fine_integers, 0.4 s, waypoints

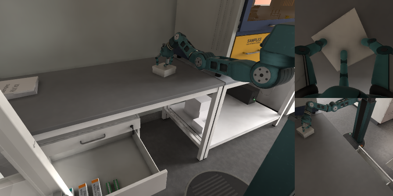R 778 34 917, 25 -6 -97, -68 -72 -13, 62, tips 0 -58 152, 51 30 153, 1 0 145. Camera -228 656 1338, 77 -36 -52, -43 -90 0
77835,3360,91663,-28487,11582,-4030,6183,0,-5792,15235,5114,2953,15251,59,-34,14533

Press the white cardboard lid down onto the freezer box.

77886,3334,90138,-28490,11553,-4049,6100,0,-5797,15232,5001,2860,15216,30,-59,14531
